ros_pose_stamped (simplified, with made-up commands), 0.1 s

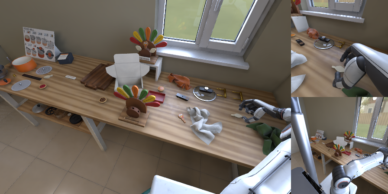R 717 -291 865, -1 51 -86, 99 12 5, 30, tips 23 31 157, 23 102 158, 9 62 105, -14 57 94, -30 56 84. Base. Camera 19 176 1600, 66 19 -72, 28 -96 0
pose: {position: {x: 0.7167, y: -0.2910, z: 0.8649}, orientation: {x: -0.635, y: -0.727, z: -0.193, w: 0.179}}
gripper: {position: 0.0298}
thumb: {thumb_x: 0.0227, thumb_y: 0.0309, thumb_z: 0.1565}
index: {index_x: 0.0229, index_y: 0.1023, index_z: 0.1580}
middle: {middle_x: 0.0092, middle_y: 0.0618, middle_z: 0.1051}
ring: {ring_x: -0.0140, ring_y: 0.0572, ring_z: 0.0938}
little: {little_x: -0.0303, little_y: 0.0555, little_z: 0.0843}
base: {forward: 0.0000, left: 0.0000, turn_left: 0.000}

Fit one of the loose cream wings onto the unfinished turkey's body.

pose: {position: {x: 0.7175, y: -0.2904, z: 0.8655}, orientation: {x: -0.635, y: -0.727, z: -0.191, w: 0.176}}
gripper: {position: 0.0303}
thumb: {thumb_x: 0.0226, thumb_y: 0.0310, thumb_z: 0.1566}
index: {index_x: 0.0226, index_y: 0.1018, index_z: 0.1581}
middle: {middle_x: 0.0092, middle_y: 0.0618, middle_z: 0.1052}
ring: {ring_x: -0.0140, ring_y: 0.0572, ring_z: 0.0939}
little: {little_x: -0.0294, little_y: 0.0555, little_z: 0.0844}
base: {forward: -0.0002, left: 0.0000, turn_left: -0.001}
